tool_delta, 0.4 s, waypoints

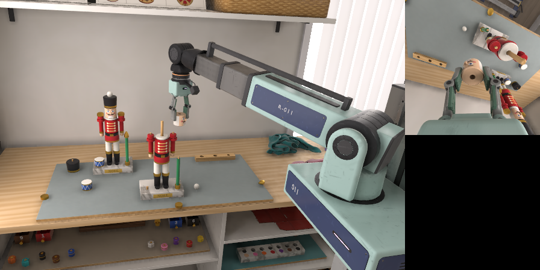R -61 406 1149, 0 100 0, -80 0 -61, 43. Base. Camera 705, 2 38 92, 100 -6 0

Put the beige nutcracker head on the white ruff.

R510546446500500581490
